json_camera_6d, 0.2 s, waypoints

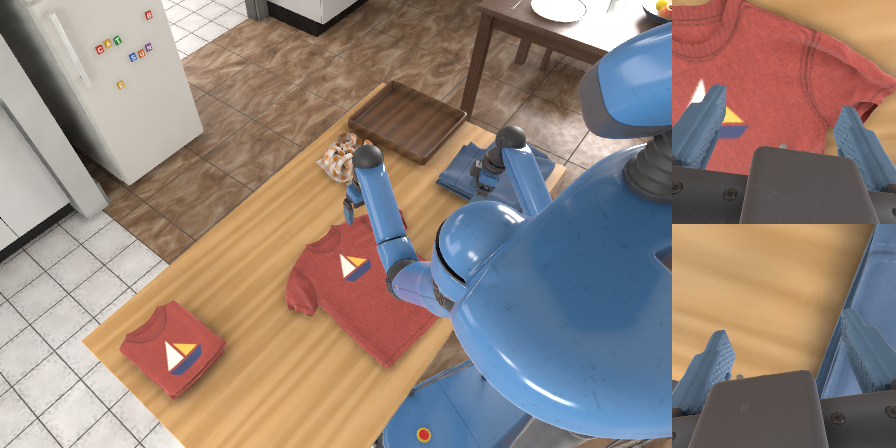R 403 -85 1434, -22 60 77, 25 -73 64, 91. L 80 -35 1400, 1 56 83, 86 -43 29, 92. Base. Camera 1213, -2 -60 -80
{"right": {"position": [0.403, -0.085, 1.434], "rotation": [-0.942, -0.336, -0.008, 0.254, -0.727, 0.638], "gripper": 0.091}, "left": {"position": [0.080, -0.035, 1.400], "rotation": [-0.514, -0.706, 0.487, 0.858, -0.428, 0.286], "gripper": 0.092}, "base": [0.000, 0.000, 0.000]}

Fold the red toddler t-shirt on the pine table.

{"right": {"position": [0.393, -0.050, 1.414], "rotation": [-0.931, -0.362, 0.036, 0.307, -0.729, 0.612], "gripper": 0.091}, "left": {"position": [0.072, -0.033, 1.406], "rotation": [-0.558, -0.680, 0.475, 0.830, -0.461, 0.314], "gripper": 0.092}, "base": [0.000, 0.000, 0.000]}
